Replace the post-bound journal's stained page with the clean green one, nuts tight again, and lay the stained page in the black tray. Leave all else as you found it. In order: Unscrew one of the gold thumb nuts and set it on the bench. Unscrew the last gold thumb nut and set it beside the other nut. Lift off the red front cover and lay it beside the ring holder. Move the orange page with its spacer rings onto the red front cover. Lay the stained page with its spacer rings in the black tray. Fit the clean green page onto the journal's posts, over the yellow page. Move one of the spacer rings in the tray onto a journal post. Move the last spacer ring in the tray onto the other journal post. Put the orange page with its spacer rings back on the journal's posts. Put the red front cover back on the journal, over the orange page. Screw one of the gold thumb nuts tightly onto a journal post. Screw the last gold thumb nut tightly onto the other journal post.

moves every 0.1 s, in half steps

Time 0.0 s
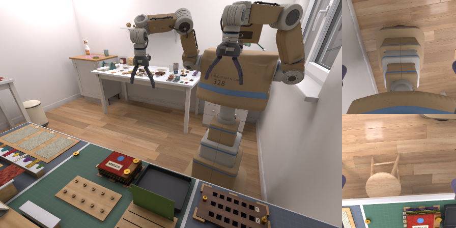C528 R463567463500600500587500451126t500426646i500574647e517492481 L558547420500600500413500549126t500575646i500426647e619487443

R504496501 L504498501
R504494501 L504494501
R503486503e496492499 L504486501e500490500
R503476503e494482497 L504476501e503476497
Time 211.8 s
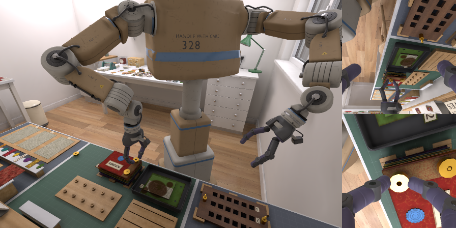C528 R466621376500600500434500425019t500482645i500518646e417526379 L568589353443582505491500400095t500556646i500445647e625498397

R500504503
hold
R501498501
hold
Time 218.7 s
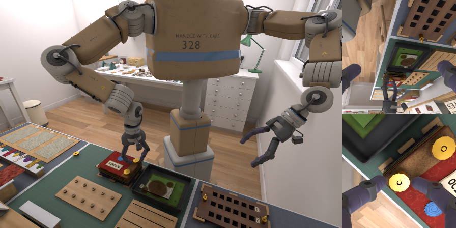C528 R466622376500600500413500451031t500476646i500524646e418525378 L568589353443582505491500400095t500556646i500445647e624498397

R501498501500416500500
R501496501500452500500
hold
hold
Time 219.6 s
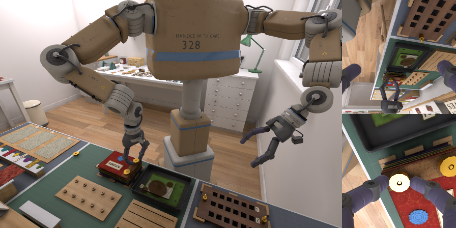C528 R466622376500600500429500429023t500480646i500520646e418524377 L568589353443582505491500400095t500556646i500445647e624498397

R500498503500536500500t500500501i500496500
R501498501500556500500t500502499i500498499
R501498501499582501500t500506498i500492497
R500496503499602501500t500511496i500487495
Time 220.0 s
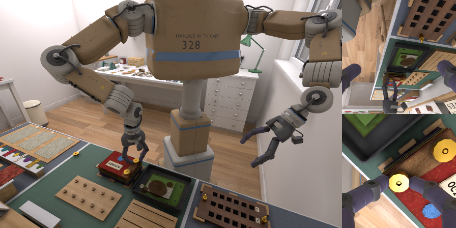C528 R465622376500600500407500464021t500481646i500519646e418525378 L568589353443582505491500400095t500556646i500445647e624498397

R501496501499612499500t500511496i500485495
R501496501499614499500t500512496i500485495e499500501
R500496503500616500500
R501496501500612500500
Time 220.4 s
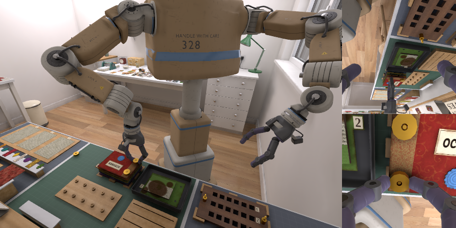C528 R465622376500600500411500546019t500482646i500518646e417526379 L568589353443582505491500400095t500556646i500445647e624498397

R501498501500616500500
R502496504500614500500
R502496504500614500500
R501496501500614500500
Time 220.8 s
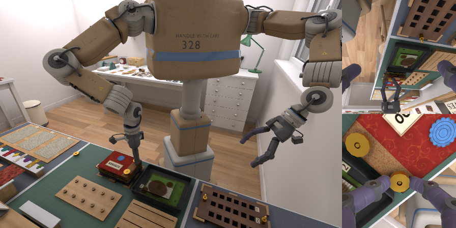C528 R465622376500600500477500597019t500483646i500518646e417528381 L568589353443582505491500400095t500556646i500445647e624498397

R501496501500616500500
R501496501500614500500
R502496504500614500500
R502496504500612500500
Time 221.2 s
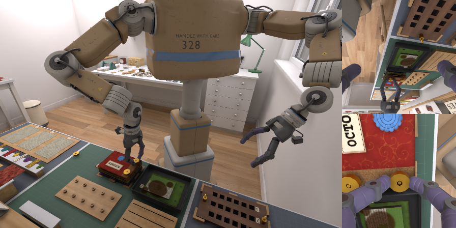C528 R465622376500600500559500581019t500483646i500518646e416529383 L568589353443582505491500400095t500556646i500445647e624498397

R503496503500614500500
R501496501500614500500
R501496501500616500500
R501496501500616500500e501504501
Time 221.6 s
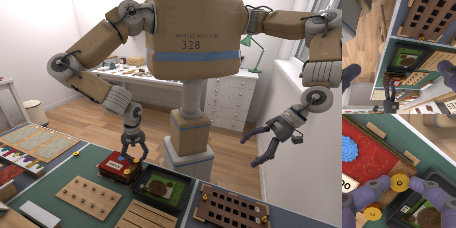C528 R465622376500600500600500509019t500483646i500518646e416531385 L568589353443582505491500400095t500556646i500445647e624498397

R501496501500614500500
R501496501500612500500
R501496501500616500500
R501496501500616500500
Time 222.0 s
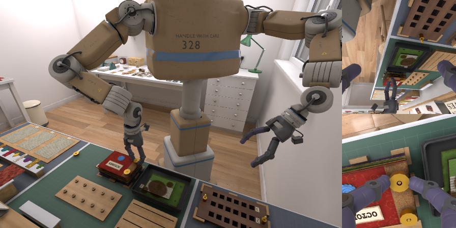C528 R465622376500600500579500438019t500482646i500518646e416533387 L568589353443582505491500400095t500556646i500445647e624498397

R501498501500614500500
R501498501499612501500
R501496501499600501500
R501496501500584500500
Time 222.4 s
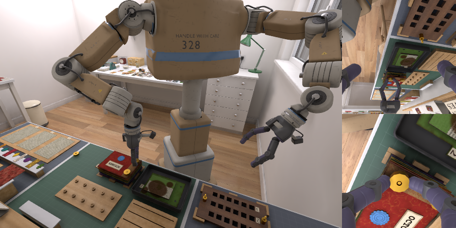C528 R466622376500600500498500400019t500482646i500518646e417535388 L568589353443582505491500400095t500556646i500445647e624498397

R501496501500548500500
hold
hold
hold
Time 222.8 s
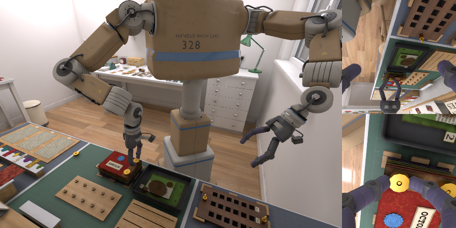C528 R466622376500600500477500403019t500482646i500518646e417536389 L568589353443582505491500400095t500556646i500445647e624498397

hold
hold
R501496501499496499500t500508497i500489496
R501496501499490499500t500502499i500497499
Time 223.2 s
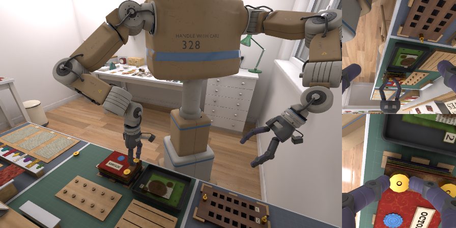C528 R466622376500600500478500402019t500482646i500518646e417535389 L568589353443582505491500400095t500556646i500445647e624498397

R501496501500472500500t500499500i500501500
R501496501500448500500t500497500i500504500
R500498503499420501500t500496500i500505500
R500498503499396501500e502488486
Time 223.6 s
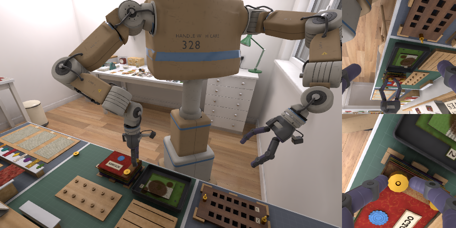C528 R466622376500600499517499401026t500478646i500521646e417535388 L568589353443582505491500400095t500556646i500445647e624498397

R500496503500388500500t500498500i500502500
R500496503500384500500t500498500i500501500
R500498503499386501500
R503498503499384501500
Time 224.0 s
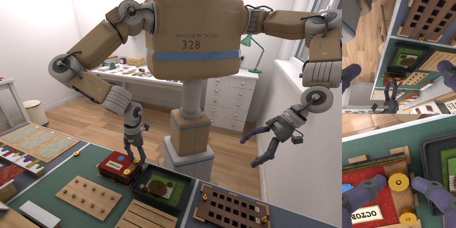C528 R465622376500600499579499439030t500476646i500523646e416532386 L568589353443582505491500400095t500556646i500445647e624498397

R502496504500384500500
R500496503500384500500
R501498501499388501500
R501498501499386501500
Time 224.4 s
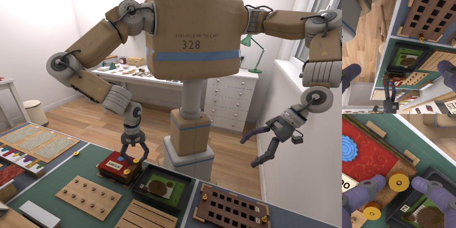C528 R466622376501600499595500530031t500475646i500523646e416531385 L568589353443582505491500400095t500556646i500445647e624498397

R502496504500384500500
R500496503499386501500
R500498503499384501500
R501498501499384501500
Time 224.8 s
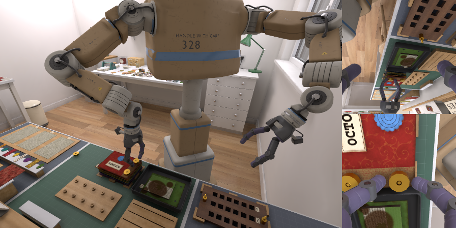C528 R466622376501600499548500588031t500475646i500523646e416529383 L568589353443582505491500400095t500556646i500445647e624498397

R501496501500384500500e507490484
R502496504500384500500
R500496503499386501500
R500498503499386501500
